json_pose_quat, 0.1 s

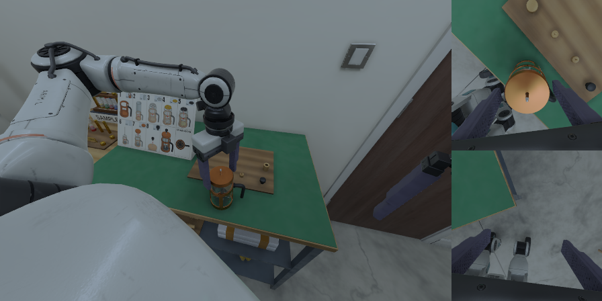R 422 -127 235, 0 0 -100, 0 -100 0, 128. L 347 273 137, 0 0 -100, 100 -9 0, 92. Base. Head 42 40. Camera 133 57 492, 57 51 -64, 67 -74 0
{"right": {"position": [0.422, -0.127, 0.235], "rotation": [0.000, -1.000, 0.000, 0.000], "gripper": 0.128}, "left": {"position": [0.347, 0.273, 0.137], "rotation": [0.001, -0.739, -0.673, -0.001], "gripper": 0.092}, "base": [0.000, 0.000, 0.000], "head": [0.736, 0.699]}

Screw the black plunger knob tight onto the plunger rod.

{"right": {"position": [0.422, -0.128, 0.235]}, "left": {"position": [0.350, 0.271, 0.168], "rotation": [0.000, -0.738, -0.675, -0.001]}, "head": [0.733, 0.700]}
